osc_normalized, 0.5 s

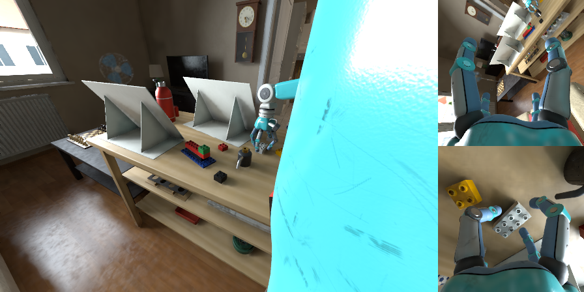R 236 -645 23, -5 12 -99, 99 -12 -6, 47, tips 0 -30 123, 47 0 123, 0 30 123, -99 0 106. L 420 311 407, 13 -96 -26, -96 -7 -26, 126, tips 0 73 123, 73 0 123, 0 -73 123, -73 0 123. Base. Head -60 30. Camera 121 -77 340, 44 -75 -50, -86 -51 0

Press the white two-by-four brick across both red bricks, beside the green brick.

[0.002, -0.002, -0.019, 0.000, 0.000, 0.000, 0.25, 0.000, 0.000, 0.000, 0.000, 0.000, 0.000, 0.000, 0.000, 0.000, 0.000, 0.000, 0.000, 0.000, 0.000, 0.000, 0.000, 0.000, 0.000, -1.00, 0.000, 0.000, 0.000, 0.000, 0.000, 0.000, 0.000, 0.000, 0.000, 0.000, 0.000, 0.000, 0.000, 0.000, 0.000, 0.000, 0.000]
